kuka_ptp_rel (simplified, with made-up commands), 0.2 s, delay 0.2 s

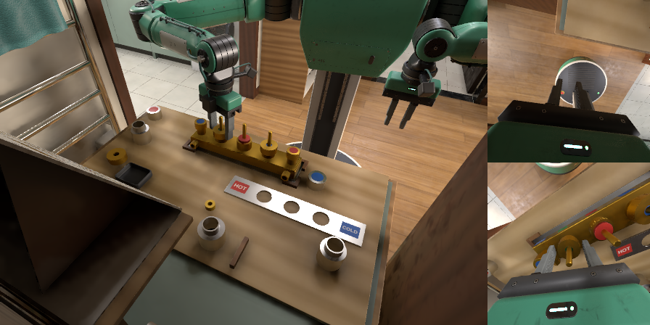R joints 76 62 -75 120 84 -95 -94, 496 -301 80, 1 -1 -100, 50 87 0, 54. L joints 99 43 -95 136 -85 86 -97, 380 140 118, 0 0 -100, -16 -99 0, 26. Torso joints 543. Camera 1076 -76 560, -69 -19 -70, -27 96 1

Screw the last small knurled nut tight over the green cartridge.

R: PTP_REL {A1 0.76, A2 0.39, A3 -0.97, A4 0.06, A5 0.39, A6 0.99, A7 -23.89}
